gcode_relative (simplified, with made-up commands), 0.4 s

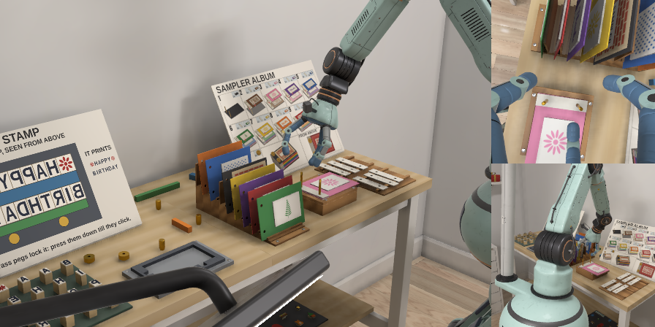R 444 163 137, 11 48 -87, 87 -48 -15, 85, tips 0 -56 147, 42 24 147, -40 23 146. Base. Camera -405 1675 821, 52 -77 -38, -82 -57 1

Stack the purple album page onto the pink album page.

G91 G1 X9.4 Y21.9 Z1.9 A14.0 B-5.3 C3.7 S50.4
M100 (thumb) 0.0 14.0 0.0
M100 (index) -12.9 -7.0 0.1
M100 (middle) 11.6 -7.0 0.1
